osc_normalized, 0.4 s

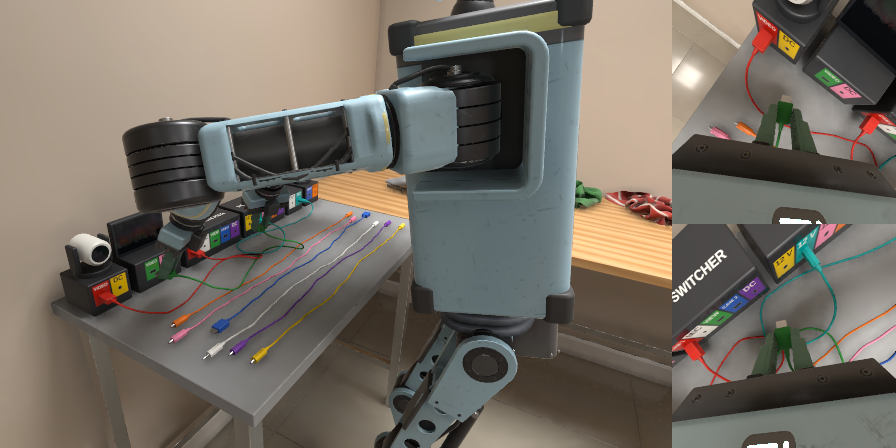R 504 -100 883, 35 -23 -91, -55 -84 0, 20. L 552 192 889, 41 10 -91, 25 -97 0, 20. Base. Camera -19 771 1320, 31 -87 -39, -94 -35 4

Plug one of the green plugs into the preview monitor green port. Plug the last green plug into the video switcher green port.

[0.179, 0.345, -0.088, 0.002, -0.004, 0.417, 1.00, 0.094, -0.147, -0.079, -0.001, -0.010, -0.430, 1.00, 0.000, 0.000, 0.000]
